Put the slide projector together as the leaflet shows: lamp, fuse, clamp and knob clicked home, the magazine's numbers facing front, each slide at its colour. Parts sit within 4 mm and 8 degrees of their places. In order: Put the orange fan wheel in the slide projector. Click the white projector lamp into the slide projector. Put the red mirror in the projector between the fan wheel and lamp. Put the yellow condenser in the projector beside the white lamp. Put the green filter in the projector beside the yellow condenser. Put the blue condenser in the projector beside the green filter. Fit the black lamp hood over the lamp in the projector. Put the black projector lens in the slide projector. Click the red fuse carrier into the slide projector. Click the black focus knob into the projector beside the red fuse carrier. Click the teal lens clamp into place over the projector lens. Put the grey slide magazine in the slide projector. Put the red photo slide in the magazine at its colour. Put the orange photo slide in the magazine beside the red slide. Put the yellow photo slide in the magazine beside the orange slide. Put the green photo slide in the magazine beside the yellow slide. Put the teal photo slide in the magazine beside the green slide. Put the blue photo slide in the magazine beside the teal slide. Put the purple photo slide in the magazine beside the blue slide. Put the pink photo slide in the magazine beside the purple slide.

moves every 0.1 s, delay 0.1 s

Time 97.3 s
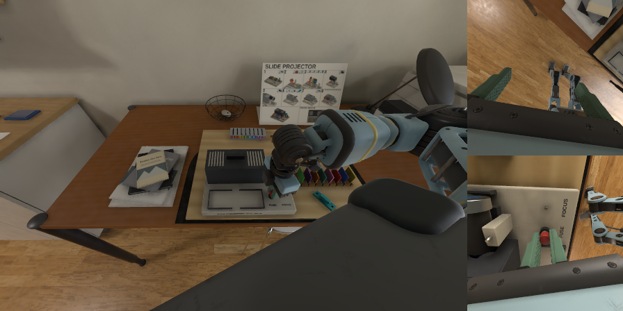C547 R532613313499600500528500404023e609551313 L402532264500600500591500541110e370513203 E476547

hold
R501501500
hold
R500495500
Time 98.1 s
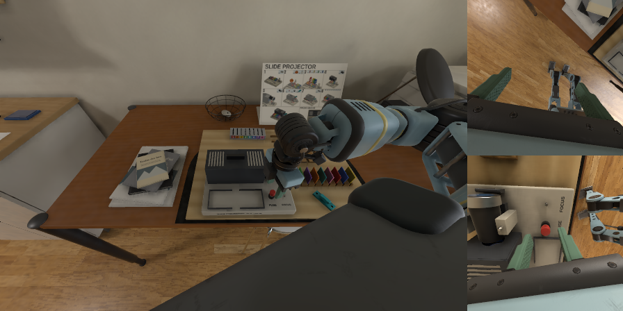C547 R532604313499600500528500404044e609548313 L402532265500600500591500541110e370514203 E476547

R515469528500506499500
R522486543500508499500
R525502550500509500500
R527510552500510500500
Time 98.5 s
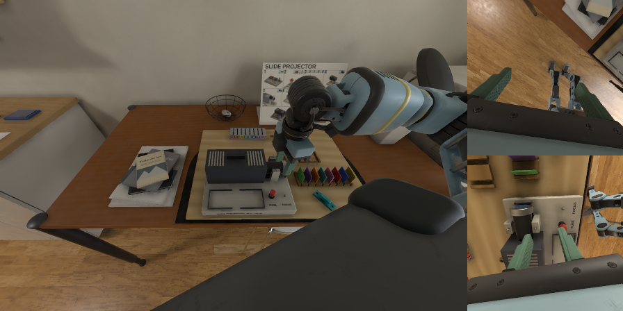C547 R539592326499600500520500402044e613542310 L402532264500600500591500541110e370513203 E476547

R527512552500510499500
R527514553501510499500e501501499
R526516553501510499500
R526517552500510499500
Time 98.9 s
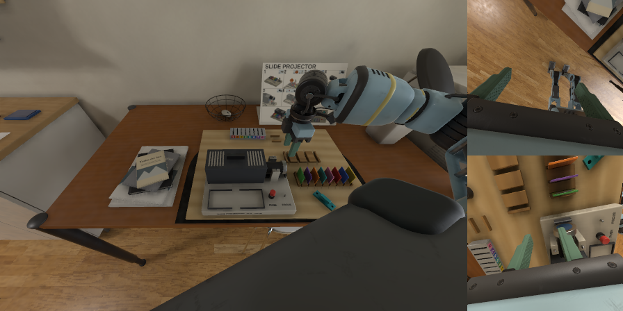C547 R551597350499600500504500400044e616544308 L402532265500600500591500541110e370514203 E476547

R526519551500510499500
R526520551501509499500
R525520551501509500500
R524520549501509500500
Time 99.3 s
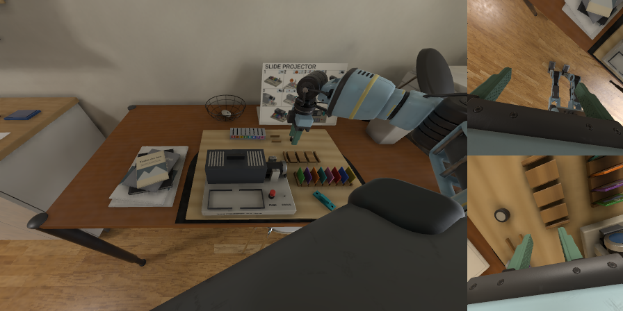C547 R562605372500600499489499401044e611546312 L402532265500600500591500541110e370513203 E476547

R523519546501509499500
R518519538501507499500
R511520524501504499500
R505517511
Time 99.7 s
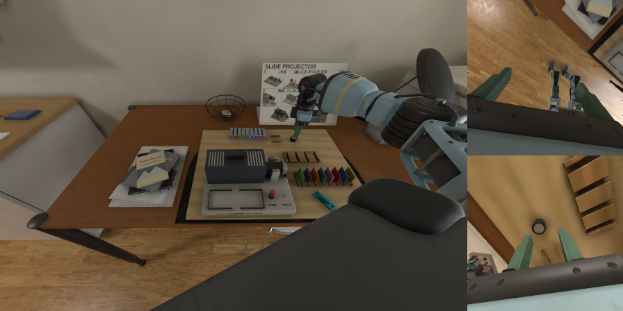C547 R571613390500600499478499403044e600550318 L402532264500600500591500541110e370513203 E476547

R501509504501501500500
hold
R499500500500500500500
hold
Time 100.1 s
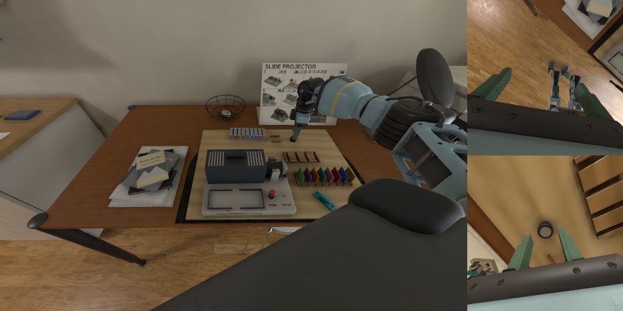C547 R572616392500600500476500403044e597552320 L402532265500600500591500541110e370513203 E476547

hold
R500507499
R500514499
R500516499
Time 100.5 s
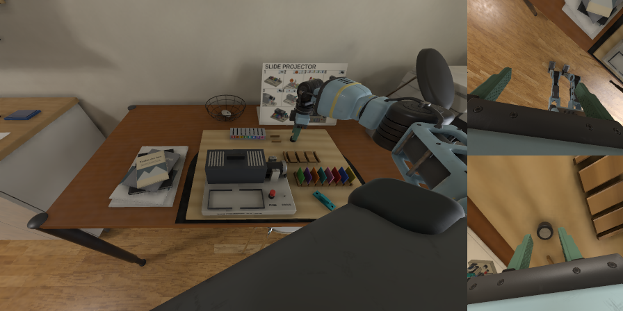C547 R572618392500600500476500403044e597553320 L402532265500600500591500541110e370513203 E476547

R500514500
R500508500
R500503500
hold
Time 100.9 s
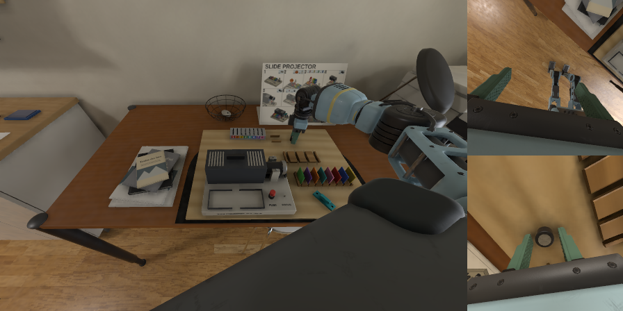C547 R572623392500600500476500403044e596555320 L402532265500600500591500541110e370513203 E476547

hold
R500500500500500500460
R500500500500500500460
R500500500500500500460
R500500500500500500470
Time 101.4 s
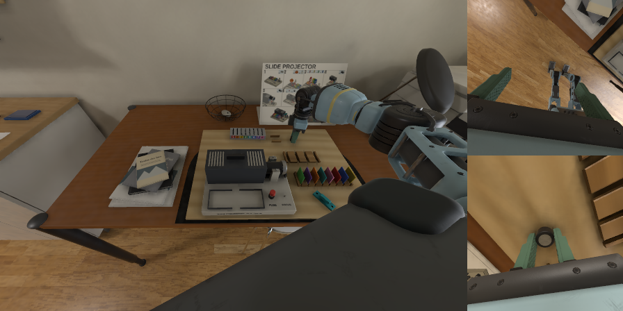C547 R572623392500600500476500403029e596555320 L402532265500600500591500541110e370513203 E476547

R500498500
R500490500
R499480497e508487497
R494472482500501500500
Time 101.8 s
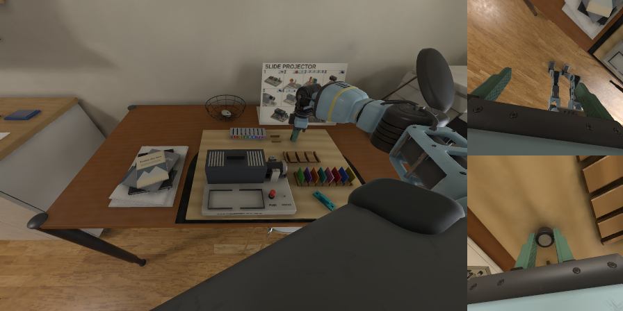C547 R572620391500600500476500403029e597554319 L402532265500600500591500541110e370513203 E476547

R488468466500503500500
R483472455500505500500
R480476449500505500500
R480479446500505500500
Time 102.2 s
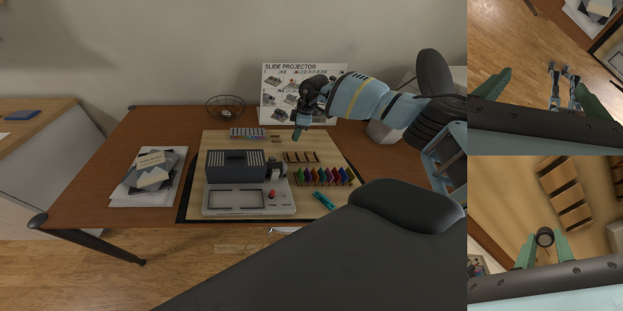C547 R566608376500600501471501404030e608548314 L402532265500600500591500541110e370513203 E476547

R480479446499505501500
R480480446499505501500
R480481446499506500500
R479485446499506500500
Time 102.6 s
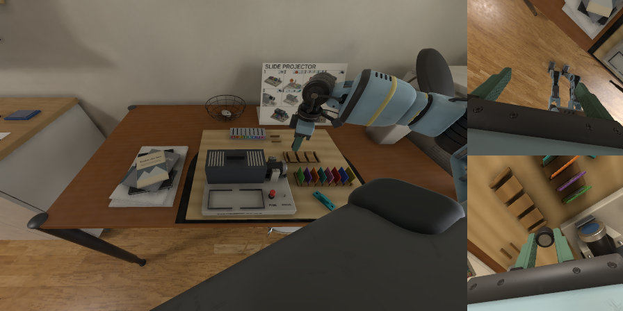C547 R557599352500600501464501407029e618545306 L402532265500600500591500541110e370513203 E476547

R478490444499505501500
R479494443500505501500e504496496
R479498444499506500500e500496501
R481505450499505500500
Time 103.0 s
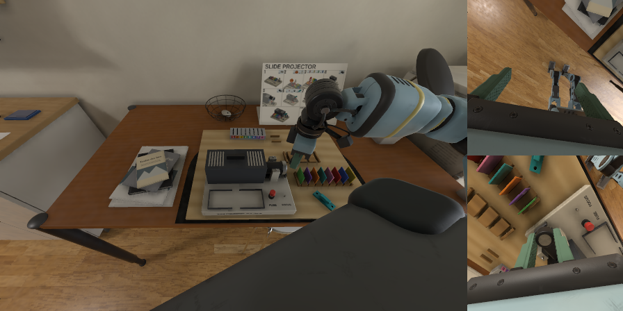C547 R548596328500600501457501410029e621544303 L402532265500600500591500541110e370514203 E476547

R484514459499504501500
R490524474
R495531489
R498530497
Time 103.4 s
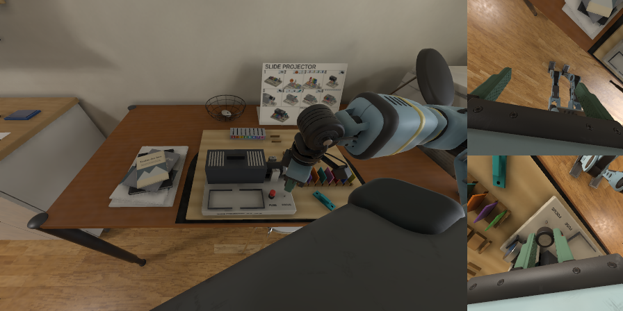C547 R543603313500600500452500412029e620545305 L402532265500600500591500541110e370513203 E476547

R500523499
R500513500
R500504500
hold
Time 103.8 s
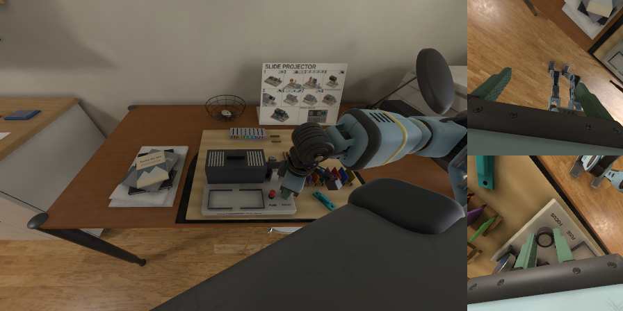C547 R542612313500600500452500412029e619549306 L402532265500600500591500541110e370513203 E476547

hold
R500503501
R500507501
R500507500
R500505500
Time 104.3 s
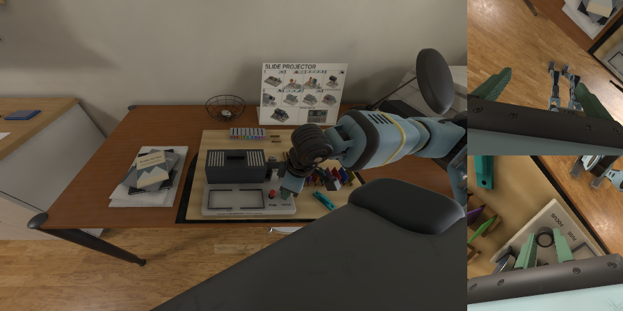C547 R542613313500600500452500412029e619549306 L402532265500600500591500541110e370513203 E476547

R501502502
R501501503
R500501501
R500503500
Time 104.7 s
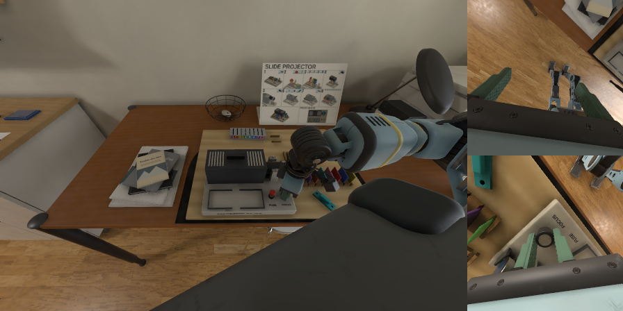C547 R543615313500600500452499412029e619550306 L402532265500600500591500541110e370514203 E476547

R500506500
R499506500
R499503500
R500501500
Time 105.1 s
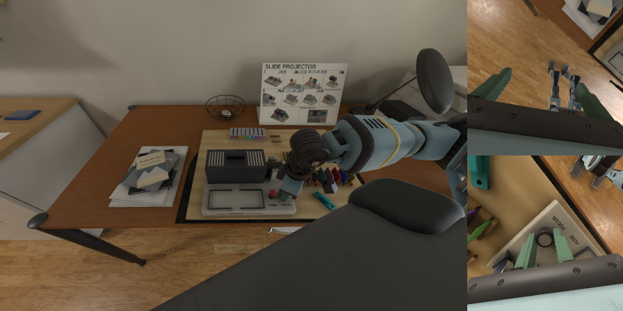C547 R542616313500600500452500412029e619551306 L402532265500600500591500541110e370513203 E476547

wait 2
R500504500
R500508500
R500511500
R500514500
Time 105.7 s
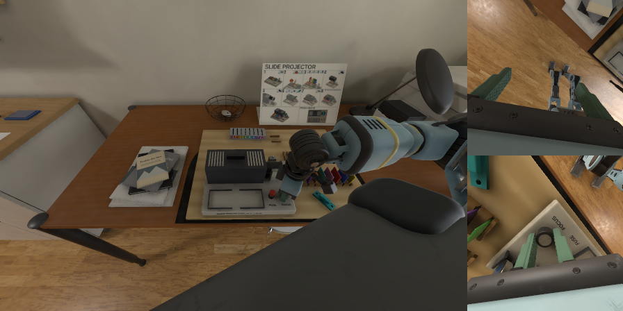C547 R543617313500600500452500412029e618551306 L402532265500600500591500541110e370514203 E476547

hold
hold
R500509500
R500505500
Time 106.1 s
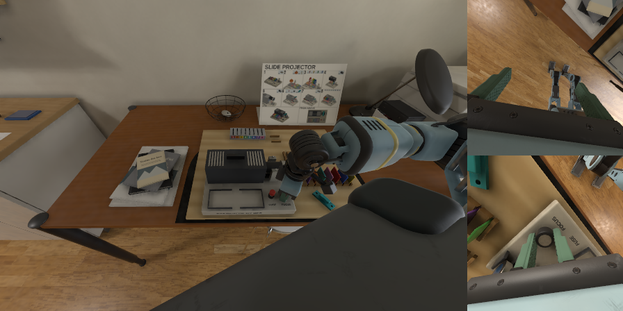C547 R543617314500600501452501412029e619551306 L402532265500600500591500541110e370514204 E476547

R500504500
hold
hold
hold
R500502500
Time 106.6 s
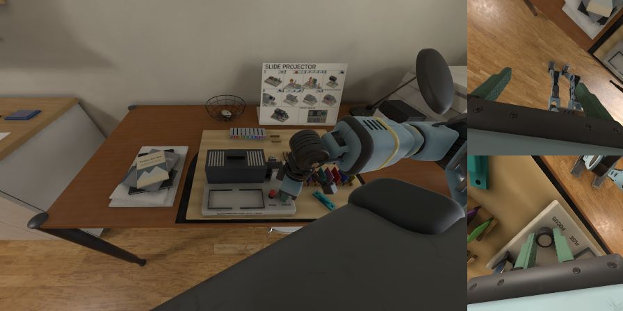C547 R543617313500600501452500412029e619551306 L402532265500600500591500541110e370514203 E476547

R500500500
R500499500e499496501
R500498500
hold
hold
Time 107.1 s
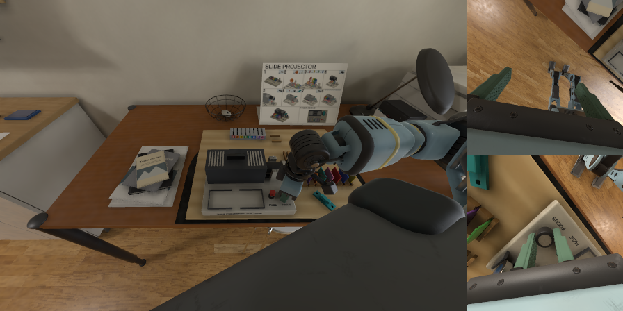C547 R543617313500600501452500412029e619550306 L402532264500600500591500541110e370513203 E476547

R500498500499501500510
R500498500499500500508
hold
hold
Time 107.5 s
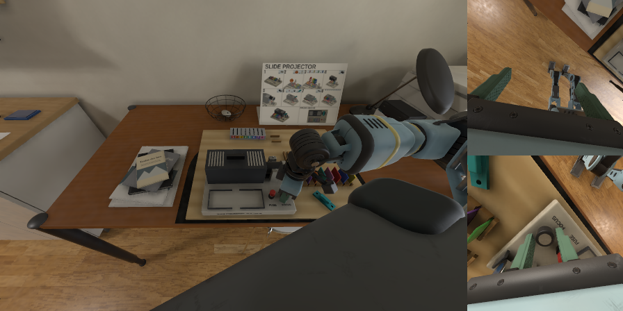C547 R542616313500600500452500412037e618550306 L402532265500600500591500541110e370513203 E476547

R500495500
R501486500500501500500
R511481503500504500500
R528480507500511499500
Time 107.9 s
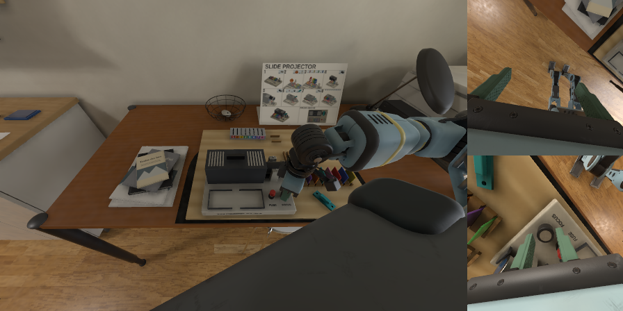C547 R543612313500600500451500413037e619549305 L402532265500600500591500541110e370513203 E476547

R544488508500517499500
R553500508500520500500
R555508502500520500500
R554511493500520499500
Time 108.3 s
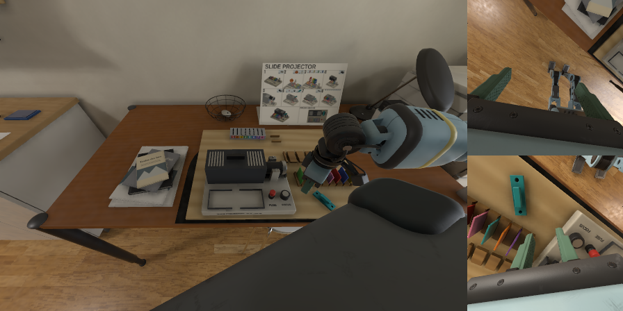C547 R563609316500600500430500428037e632545291 L402532265500600500591500541110e370513203 E476547

R542513489500516499500
R524515492500509500500
R510513497
R502507500500501500500
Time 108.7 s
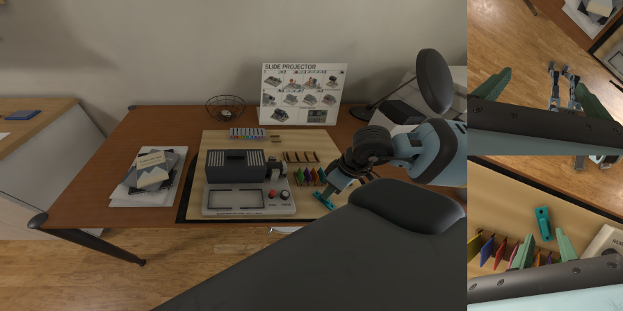C547 R578615313500600500418500443037e641542273 L402532265500600500591500541110e370514203 E476547

R500502500
hold
hold
R499506500500500500489
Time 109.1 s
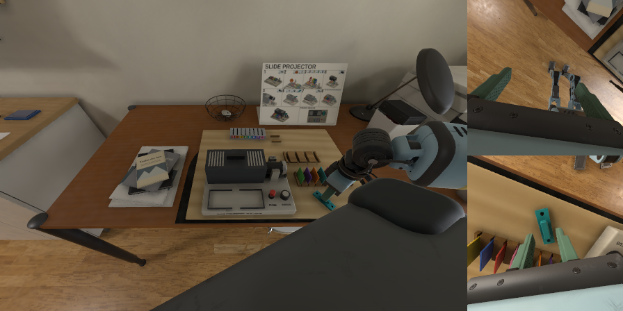C547 R578616313500600500417500444037e641542272 L402532265500600500591500541110e370513203 E476547

R499512499
R500514499
R500512500
R500507500
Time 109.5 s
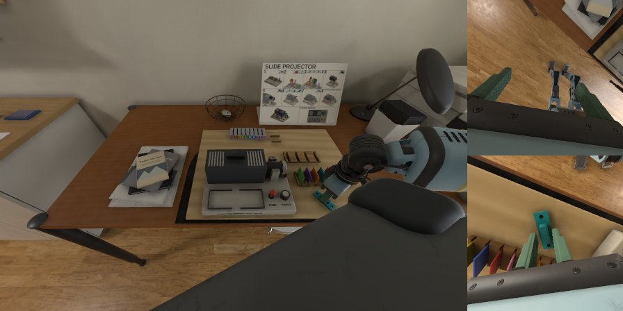C547 R578621312500600500417500444026e641542274 L402532265500600500591500541110e370513203 E476547

R500503500
hold
hold
R500500500500500499474
hold
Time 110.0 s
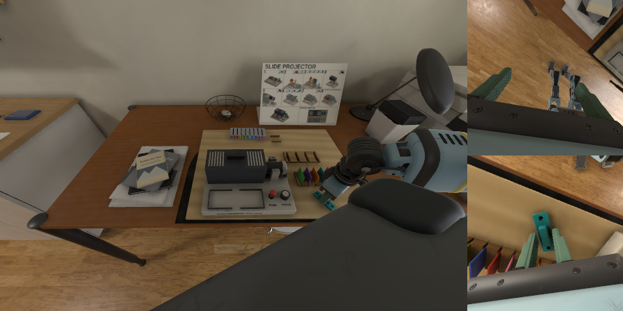C547 R578622313500600500417500444026e640542274 L402532265500600500591500541110e370513203 E476547

hold
hold
R500498500
R500488500e503502495
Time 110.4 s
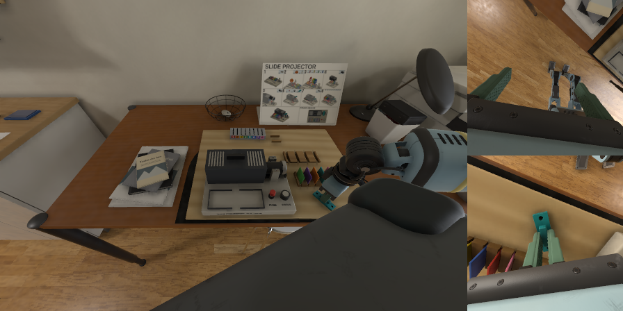C547 R578622313501600500417501444011e640542275 L402532265500600500591500541110e370513203 E476547

R499475501
R494459504500502500500
R486450508500506500500
R469458518500512500500
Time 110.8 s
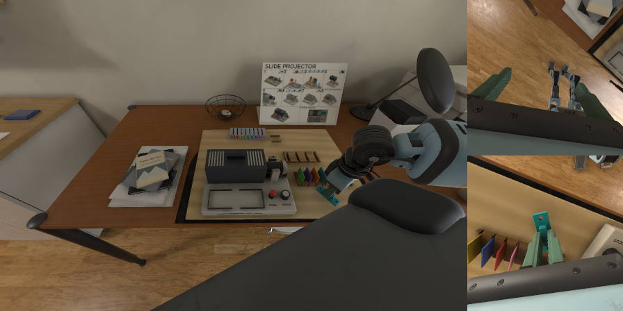C547 R577611313500600500417500445011e641542273 L402532264500600500591500541110e370513203 E476547

R453470527500518500500
R444479531500521501500
R442485531500522501500e457499559
R443489531501522501500
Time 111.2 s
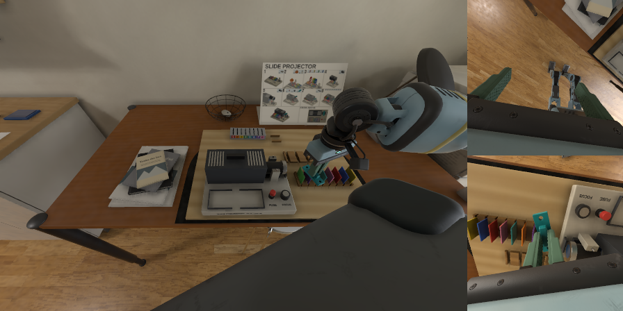C547 R559596323500600500406500466011e630544293 L402532264500600500591500541110e370513203 E476547

R447494529501520500500
R462505520500514500500
R479512511501508501500
R492510505501504501500
